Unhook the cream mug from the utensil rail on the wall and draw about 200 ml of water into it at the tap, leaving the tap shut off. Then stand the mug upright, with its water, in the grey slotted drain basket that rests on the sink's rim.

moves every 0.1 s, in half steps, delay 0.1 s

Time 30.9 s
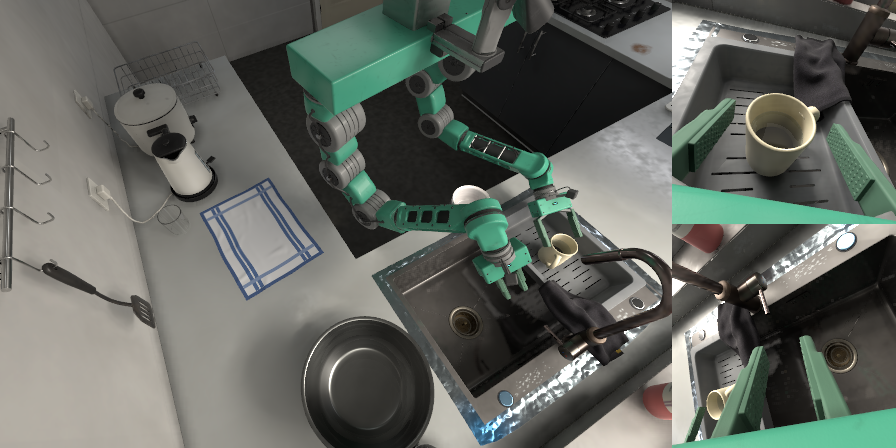C558 R606703314548577458414534463034e520713389 L671735370527542413404500471102e584712486

L486416547
L487428540
L490448530
L495468516
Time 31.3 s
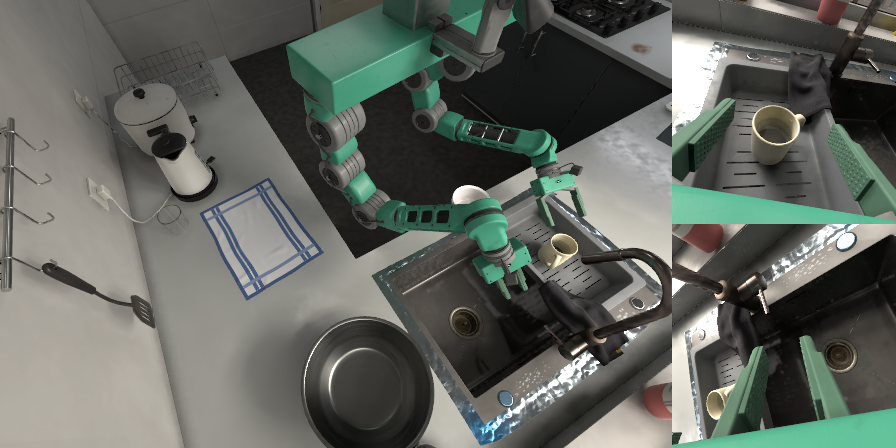C558 R606703314548577459414534463034e520713389 L669720379527542413404500470102e578708490

L499486507
hold
L500500500
hold
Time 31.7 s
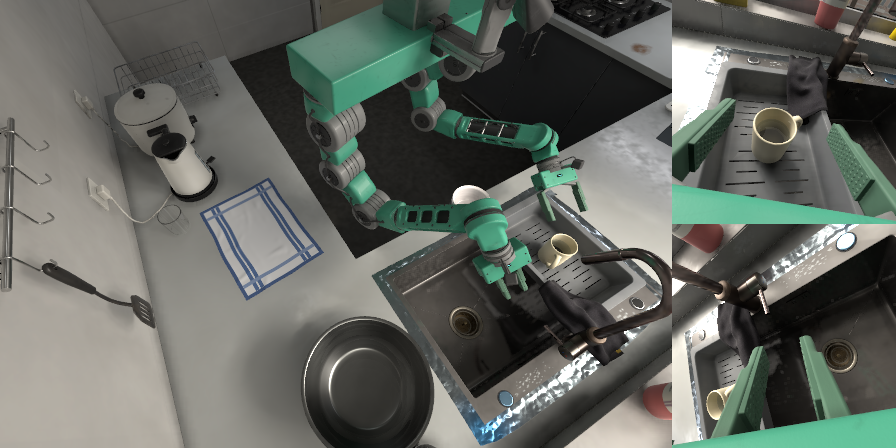C558 R606703314548577458414534463034e520713389 L668717380526542413404500471102e577707490

hold
hold
hold
hold
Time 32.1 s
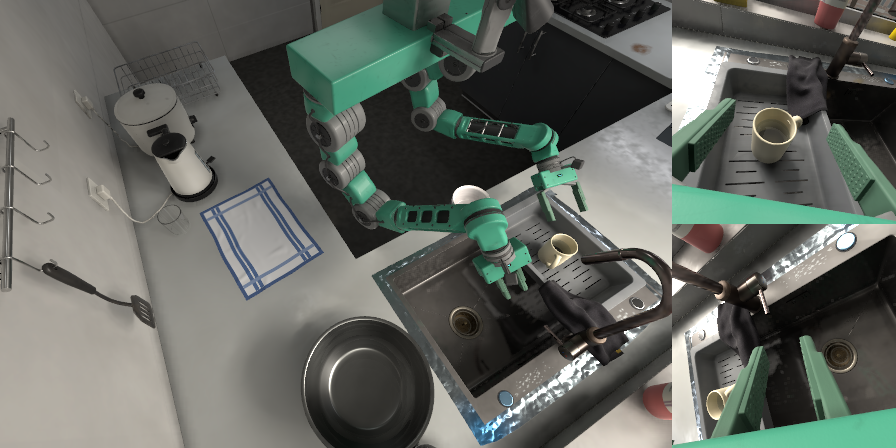C558 R606703314548577458414534463034e520713389 L668717380526542413404500471102e577707490

hold
hold
hold
hold
